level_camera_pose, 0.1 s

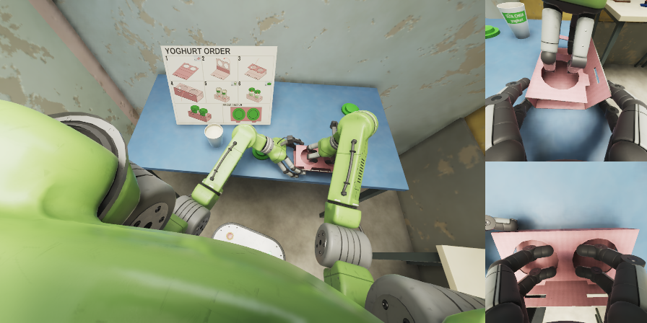R 305 646 334, 1 99 15, 100 0 -9, 30, tips 18 -24 129, 18 22 129, -18 21 130, -18 -23 130. L 220 649 330, 84 53 -7, -8 0 -100, 110, tips 18 62 146, 18 -63 147, -18 -64 147, -18 64 147. Base. Camera 679, 0 90 44, 100 0 0
R576662333501599515600500491030t500500500i500500500m500500500r500500500 L555662332584553493492500400110t500500500i500500500m500500500r500500500 B500500500

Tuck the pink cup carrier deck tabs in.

R576661333500600498600500491027t500500501i500497501m500497498r500505497 L555663332584553493492500400108t500499500
